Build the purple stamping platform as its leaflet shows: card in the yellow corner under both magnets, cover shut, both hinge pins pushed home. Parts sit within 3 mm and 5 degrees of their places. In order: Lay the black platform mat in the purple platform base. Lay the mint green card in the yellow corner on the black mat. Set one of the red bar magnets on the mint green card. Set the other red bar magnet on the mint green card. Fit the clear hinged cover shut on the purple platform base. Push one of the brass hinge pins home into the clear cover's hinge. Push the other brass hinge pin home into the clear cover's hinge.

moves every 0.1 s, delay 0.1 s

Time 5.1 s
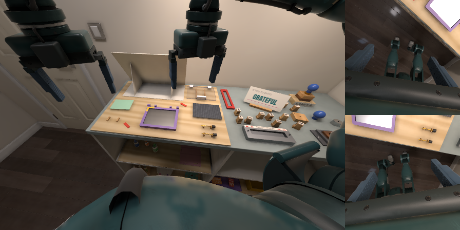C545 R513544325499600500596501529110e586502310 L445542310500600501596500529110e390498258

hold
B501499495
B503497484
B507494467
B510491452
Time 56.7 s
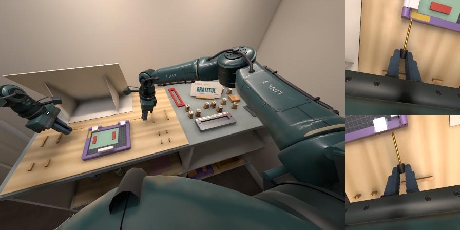C545 R458608351475597492471500596013e538533327 L379607329525597508529500404012e374530254

hold
hold
hold
R500507505 L498507502500499500500
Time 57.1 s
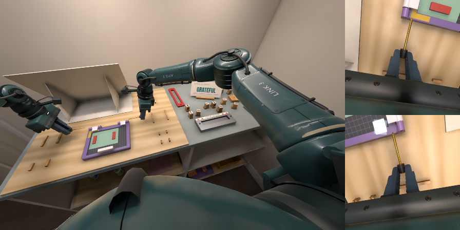C545 R458608351475597492471500596013e538533327 L379607329525597508529500404012e374530254

R500513509500499500500 L496514505
R499516509 L496516506500499499500
R499513507 L498513504
R498509503501500501500 L501508502
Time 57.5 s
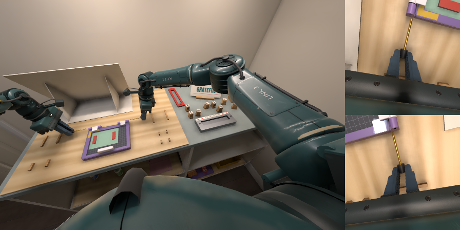C546 R458614355475596492471500596013e535538326 L377613331526596508530500405012e376534256

R497505501 L502504501
L501501501
R499500500
hold
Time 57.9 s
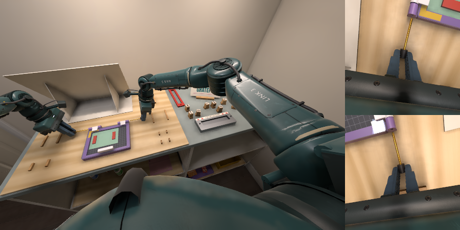C545 R457615355474596493470499596013e534539326 L378614331525596508530500405012e376535257

hold
R498500500 L502500501
R496500499 L504500501
R495500498 L505500502
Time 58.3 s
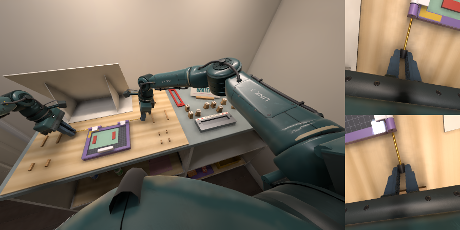C545 R456615355474596493471499596013e534539326 L378614331525596508530500405012e376535257

R495500498 L505500502
R494500498 L506501502
R493500498 L508500502
R492500498 L508500502
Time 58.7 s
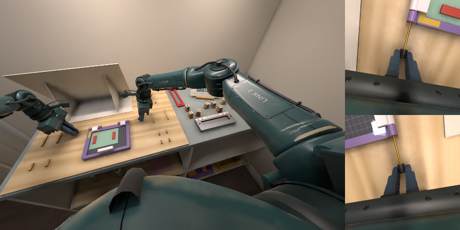C546 R453615354474596493471499596013e532539325 L381614332525596508530500405012e376534258

R493500498 L507500503
R493500497 L507500503
R492500497 L508500502
R490500497 L510500502
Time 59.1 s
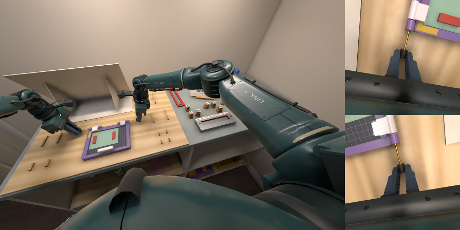C546 R450615353474596493471499596013e529540324 L384614333525596508530500405012e377534259

R488500497 L511500503
R487500496 L512500504
R488500496 L513500504
R489500497 L511500503
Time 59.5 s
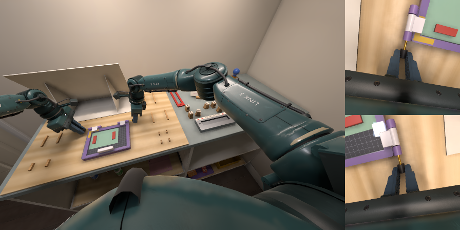C545 R445615351474596493471500596013e524541323 L389614335525596508530500405012e378534260

R491500498 L508500503
R493500498 L506500502
R496500499 L505500501
R498500499
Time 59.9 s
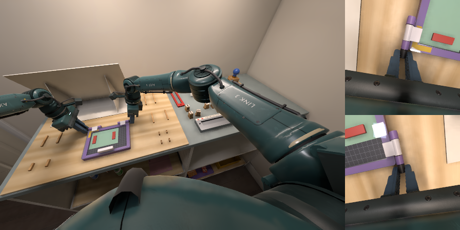C545 R442615351474596493471499596013e521542321 L392614336525596508530500405012e379533261

hold
hold
R499500499500500500516 L502500501500500500516
hold
hold
